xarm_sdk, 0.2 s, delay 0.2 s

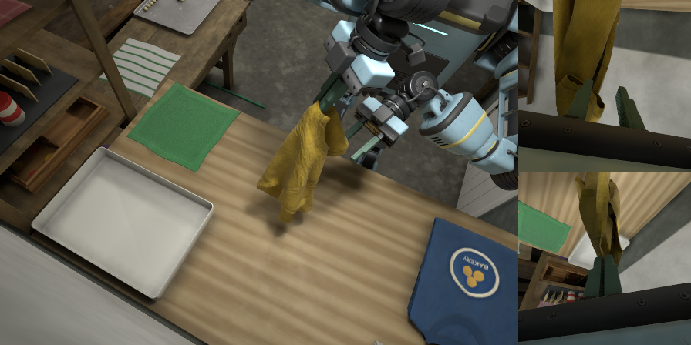R 566 -86 532, 28 -26 -92, 68 73 0, 2. L 506 -8 352, 88 -37 -28, 39 92 0, 35. Base. Camera 961 -24 991, -43 -18 -89, -47 88 4
right.set_servo_cartesian([566.0, -86.0, 531.8, -179.8, 22.4, 137.0])
right.set_gripper_position(19)
left.set_servo_cartesian([505.8, -8.4, 351.9, -179.3, 73.7, 157.9])
left.set_gripper_position(271)
base.move(0.0, 0.0, 0.0)

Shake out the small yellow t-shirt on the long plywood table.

right.set_servo_cartesian([566.0, -85.5, 532.5, -179.9, 22.5, 132.2])
right.set_gripper_position(24)
left.set_servo_cartesian([521.1, -23.7, 350.5, -177.8, 75.7, 164.4])
